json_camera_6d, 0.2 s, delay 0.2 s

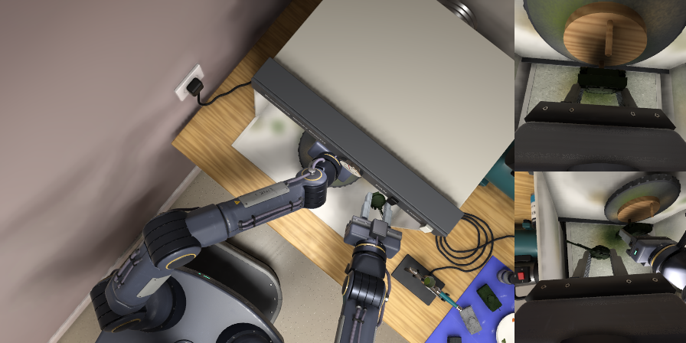R 276 70 1025, 29 -75 59, -94 -33 3, 35. L 225 -84 1114, 49 -54 69, -77 -64 5, 55. Camera 1190, 0 -8 -100
{"right": {"position": [0.276, 0.070, 1.025], "rotation": [-0.170, 0.567, 0.806, -0.943, -0.332, 0.034], "gripper": 0.035}, "left": {"position": [0.225, -0.084, 1.114], "rotation": [-0.408, 0.554, 0.726, -0.769, -0.637, 0.055], "gripper": 0.055}}

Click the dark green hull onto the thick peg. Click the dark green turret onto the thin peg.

{"right": {"position": [0.276, 0.069, 1.025], "rotation": [-0.170, 0.569, 0.805, -0.943, -0.331, 0.035], "gripper": 0.025}, "left": {"position": [0.225, -0.084, 1.122], "rotation": [-0.407, 0.559, 0.722, -0.769, -0.636, 0.059], "gripper": 0.046}}
